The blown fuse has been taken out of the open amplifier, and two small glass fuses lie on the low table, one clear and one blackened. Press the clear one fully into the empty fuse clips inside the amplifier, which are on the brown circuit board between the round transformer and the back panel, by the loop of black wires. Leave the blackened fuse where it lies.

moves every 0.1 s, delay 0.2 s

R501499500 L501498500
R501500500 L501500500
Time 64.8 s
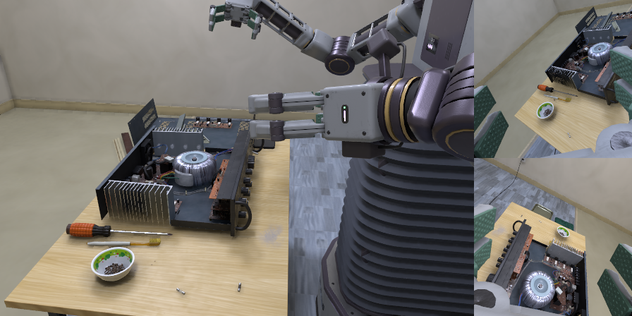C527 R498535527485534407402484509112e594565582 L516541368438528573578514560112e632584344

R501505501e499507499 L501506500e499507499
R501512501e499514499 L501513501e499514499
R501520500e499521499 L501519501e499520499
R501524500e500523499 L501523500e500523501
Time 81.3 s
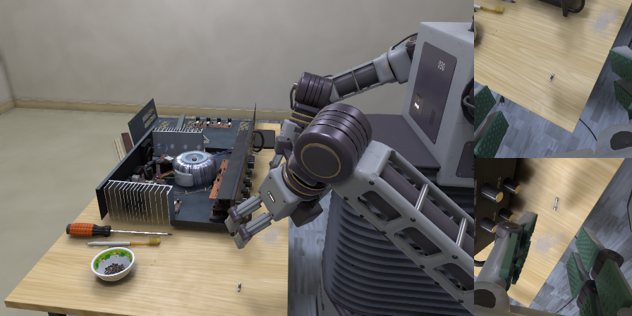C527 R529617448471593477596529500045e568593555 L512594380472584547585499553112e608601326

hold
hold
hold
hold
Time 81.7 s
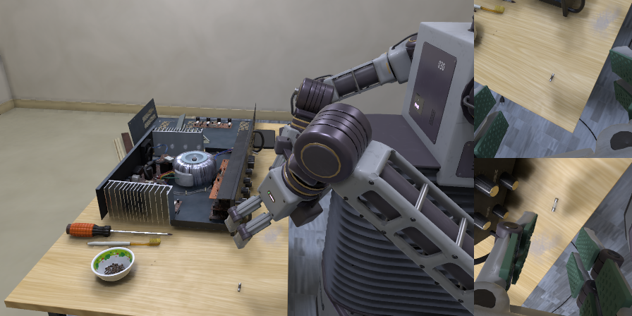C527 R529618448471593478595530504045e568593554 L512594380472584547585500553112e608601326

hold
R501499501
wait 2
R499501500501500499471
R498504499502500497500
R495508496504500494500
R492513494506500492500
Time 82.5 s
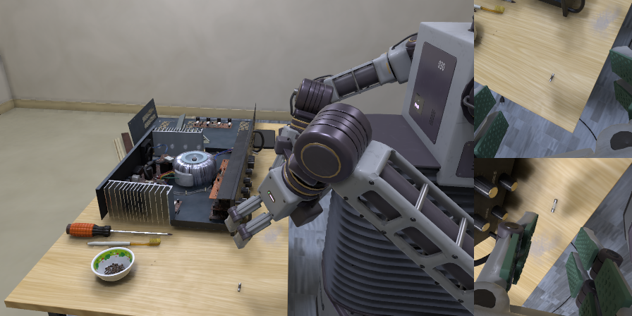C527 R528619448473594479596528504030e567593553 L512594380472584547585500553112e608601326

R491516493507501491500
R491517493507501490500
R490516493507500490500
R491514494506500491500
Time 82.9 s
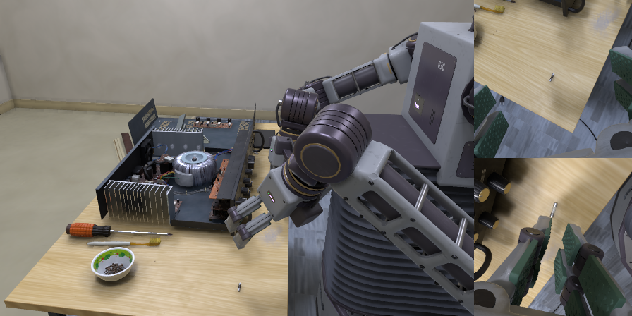C527 R525626445486598489599514506016e564592544 L512594380472584546585500553112e608601326

R494510496505501494500
R497506497503501496500
R499502499
hold
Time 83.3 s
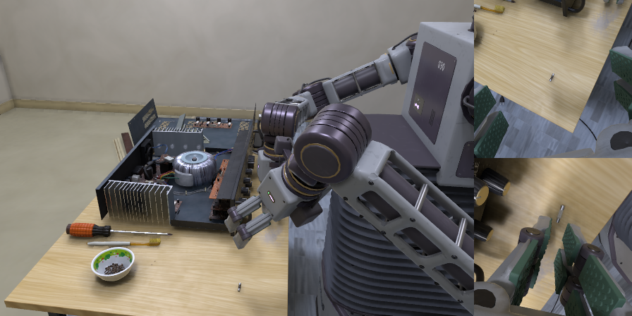C527 R521632443497600496600503506016e562591536 L512594380472584546585500553112e608601326

hold
R500500500
R500502500
R501505499500500499500
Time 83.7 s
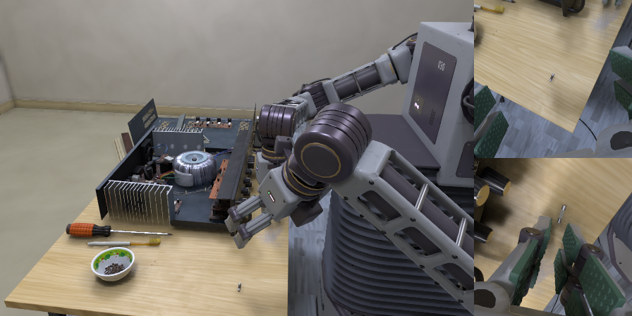C527 R521632443497600496600503506016e562592536 L512594380472584547585500553112e608601326

R501507499
R501506499
R501503500
hold
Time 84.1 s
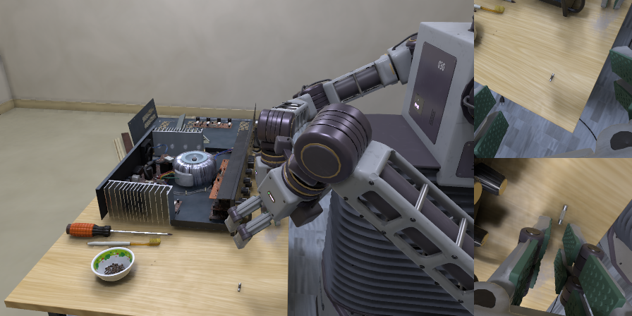C527 R521635442498600497600502506016e562593536 L512594380472584547585499553112e608601326

R500500501500500500484
hold
hold
hold
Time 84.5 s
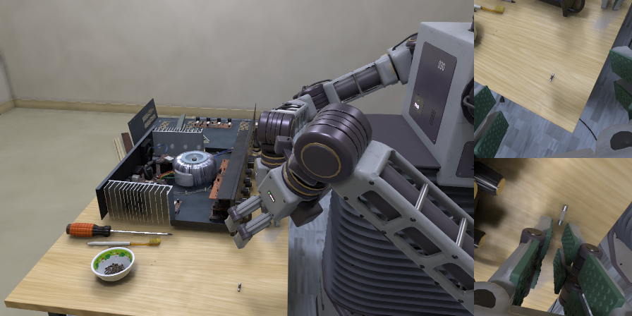C527 R521636442499600497600502506004e562593535 L512594380472584547585500553112e608601326

hold
hold
R501496500
R501493501
R501484501498500502500
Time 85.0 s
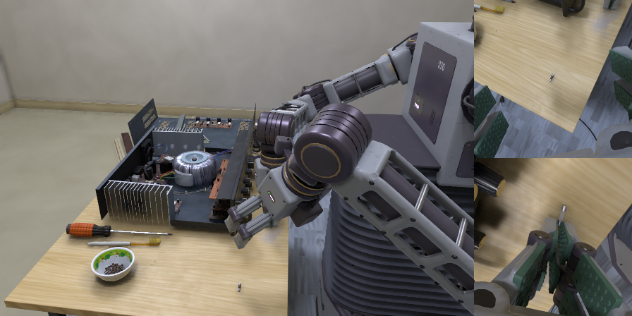C527 R521636442498600497600502506004e562593535 L512594380472584547585500553112e608601326

R502476502497501503500
R503465502495501505500
R503458503493502507500
R501454504492502509500
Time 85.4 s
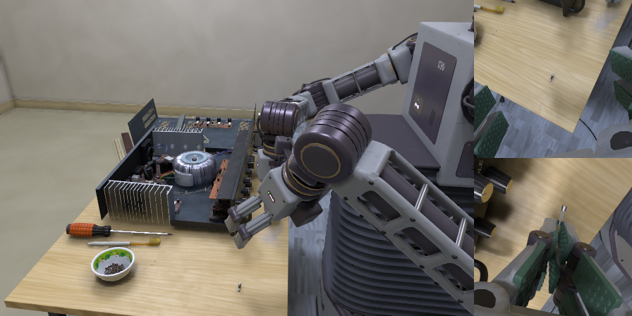C527 R522628442495600494600505505004e562592537 L512594380472584547585500553112e608601326

R499452506492502510500
R493453508492502509500
R487457511492503508500
R476464515493502507500
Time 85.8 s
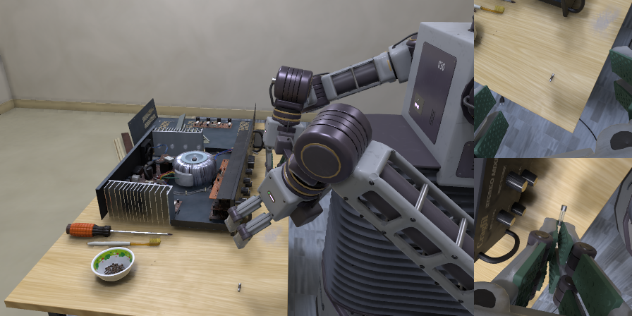C527 R521609444481597483598519500004e562588544 L512594380472584547585500553112e608601326

R468472519495501507500
R460483522496501505500
R455491524497501503500
R452496525498501502500
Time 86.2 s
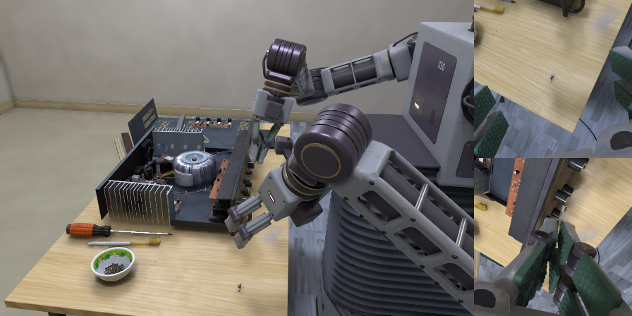C527 R508595452471592474596529496004e562583551 L512594380472584547585500553112e608601326

R453498524499501502500
R453502524500502501500e497490501
R453504524e496489498
R453506524501502500500
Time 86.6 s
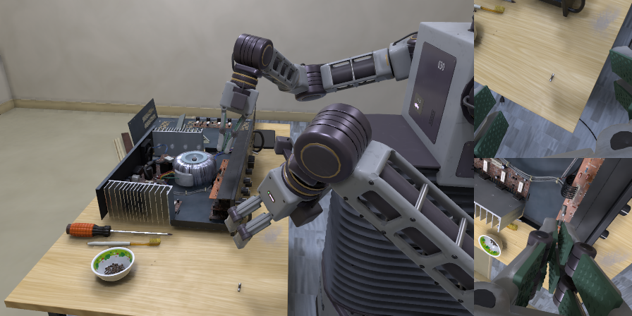C527 R488595462470591473595530494004e561580553 L512594380472584546585500553112e608601326

R454507523501503500500
R454507523
R455506522501502500500
R457508522501502500500
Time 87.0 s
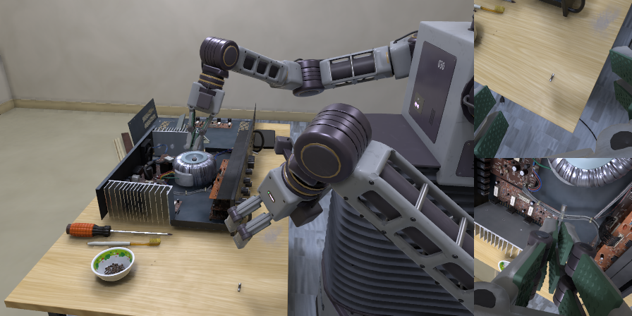C527 R470598471470592475595529491004e559577551 L512594380472584546585500553112e608600326

R459509520501503500500
R465512517501503500500
R472513514501502499500
R478514511501502499500
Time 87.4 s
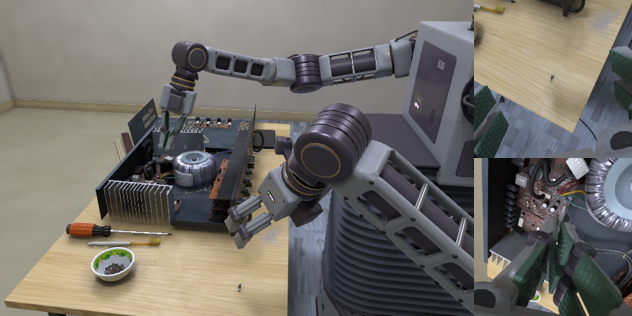C527 R451603481472593477596526489004e555570540 L512594380472584546585500553112e608600326

R483514508
R489510505501501500500
R495506504
R499501502
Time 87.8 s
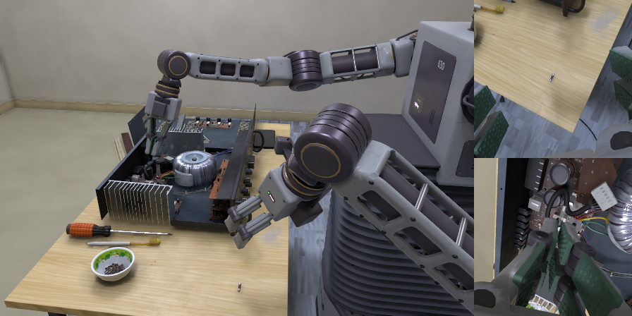C527 R443609484473594478596525487004e553566533 L512594380472584546585500553112e608600326

R501500501501500500500
hold
hold
R503500496498500500500
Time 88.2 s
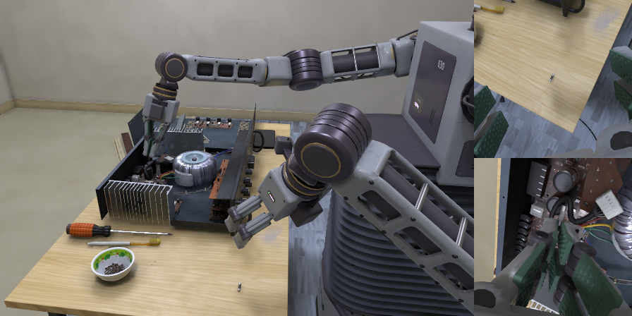C527 R442610485473594479596525487004e553565530 L512594380472584546585500553112e608600326

R505502491496501500500
R508504486494501501500
R509507483493501501500
R506512487494500500500
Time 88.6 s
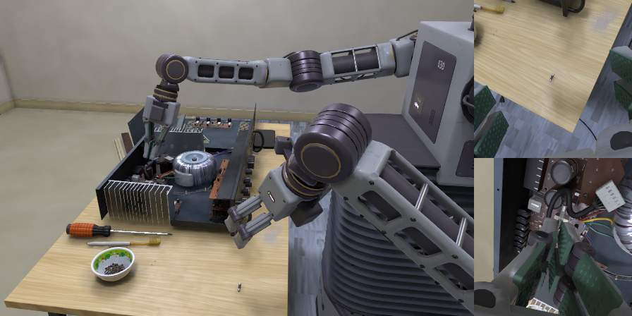C527 R443611481473593475596524485004e553568532 L512594380472584547585499553112e608600326

R503516494496500500500
R502517500
R501516503
R500513506
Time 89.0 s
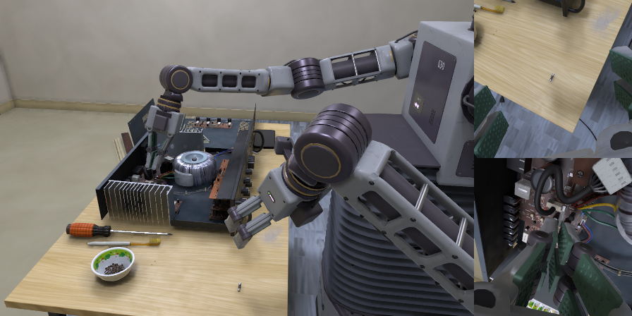C527 R445618478472591470596524483004e554573532 L512594380472584547585499553112e608600326

R500509507
R500503509
R500499510
R501497509
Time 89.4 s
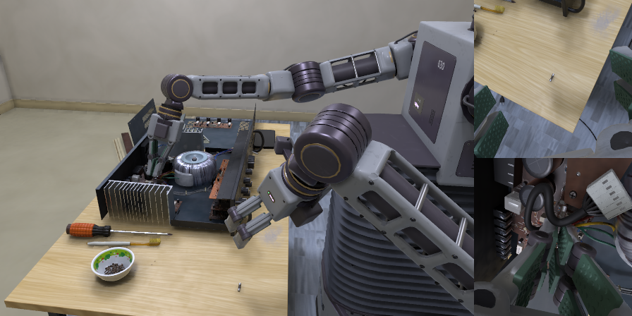C527 R444623480472591470596524483004e555575533 L512594380472584547585500553112e608600326

R501497506
R501498503
hold
hold
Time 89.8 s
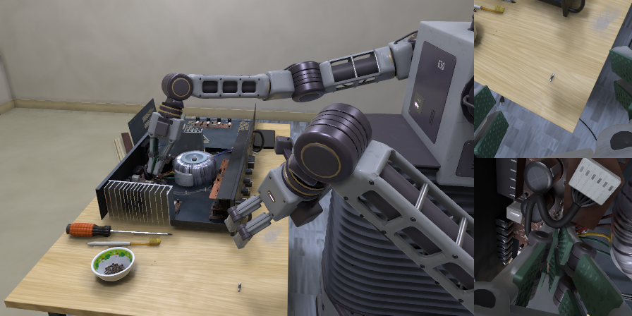C527 R444623483472591470596524483004e555575534 L512594380472584547585500553112e608600326

R501499500
R501501500
R500502499
R500503498
R500502498
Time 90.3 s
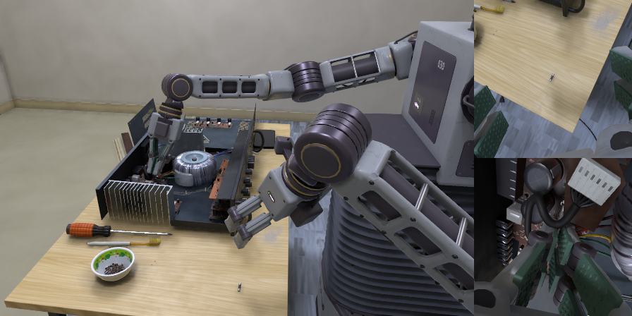C527 R444623483472591470596524483004e555575533 L512594380472584547585500553112e608600326

R500501499
hold
hold
hold
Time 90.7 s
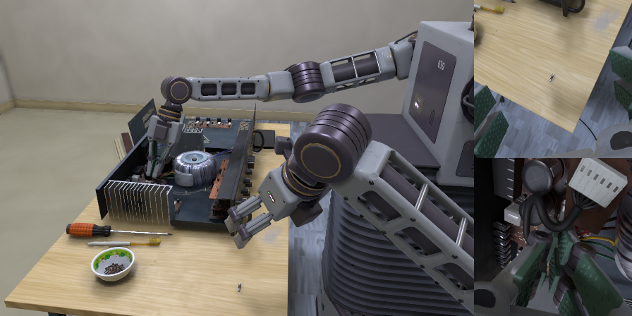C527 R443625482472591470596524483004e555575532 L512594380472584547585500553112e608600326

hold
R502499501
hold
R502498502
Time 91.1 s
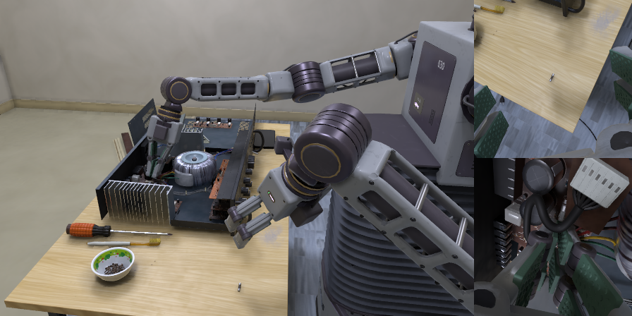C527 R443625482472591470596524483004e555575532 L512594380472584547585500553112e608600326

hold
hold
hold
hold
